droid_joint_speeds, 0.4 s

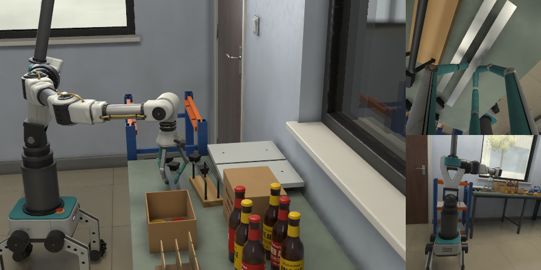R joints 104 62 -83 50 -95 95 -23, 659 -578 790, 0 0 -100, -98 -18 0, 11, tips 0 -17 198, 4 9 195, -3 9 195. Torso joints 172. Base. Camera 780 -2382 1620, 0 94 -34, 100 0 -1

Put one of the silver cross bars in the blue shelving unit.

[0.16, 0.05, -0.06, 0.66, 0.13, 0.12, 0.14, 0.71, 0.000, 0.000, 0.000, 0.000, 0.000, 0.000, 0.000, 0.000, 0.000, 0.000, 0.000, 0.000, 0.000]
